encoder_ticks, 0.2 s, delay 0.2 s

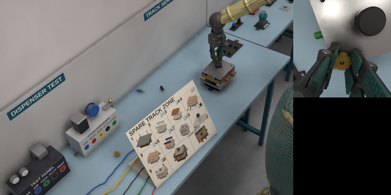R joints 130 33 34 102 -58 -58 66, 758 -230 127, 0 0 -100, 39 92 0, 22. Torso joints 645. Base. Camera -333 953 1440, 60 -38 -70, -62 -78 -11
3531,2424,2436,3207,1384,1391,2797,22,645,0,0,2048

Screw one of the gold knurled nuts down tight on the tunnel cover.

3531,2425,2437,3206,1384,1390,2803,40,644,0,0,2048
